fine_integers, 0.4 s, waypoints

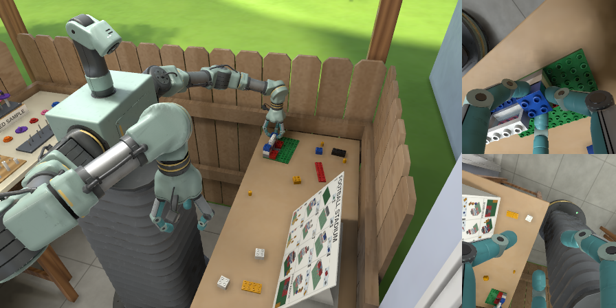R 382 -269 481, 0 0 -100, -98 17 0, 60, tips 0 -38 146, 33 19 147, -33 19 146. L 399 632 64, -2 -8 -100, 13 99 -8, 25, tips 0 16 143, 20 -8 145, -21 -9 145. Base. Camera 633 -645 1014, -27 72 -64, 95 31 -5
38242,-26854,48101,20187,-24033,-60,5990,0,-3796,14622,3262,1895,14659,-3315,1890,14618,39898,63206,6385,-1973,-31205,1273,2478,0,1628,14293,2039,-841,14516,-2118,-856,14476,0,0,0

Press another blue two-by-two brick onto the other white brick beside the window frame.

38257,-26892,48087,20191,-24043,-85,6011,0,-3742,14620,3362,1842,14655,-3320,1901,14612,39886,63088,5503,-1984,-31192,1287,998,0,1236,14107,-49,-430,13527,-37,-445,13509,-1,-4,2
